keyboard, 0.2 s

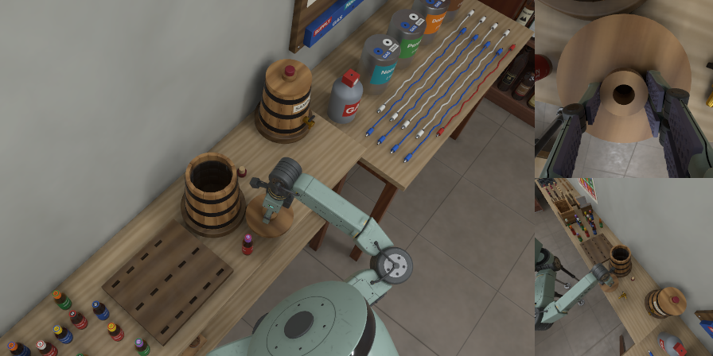R 91 1444 720, -10 99 4, 43 0 90, 46. Base. Camera 1496, 5 86 50, 100 -6 0

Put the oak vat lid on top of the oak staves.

> r6 s1 x10
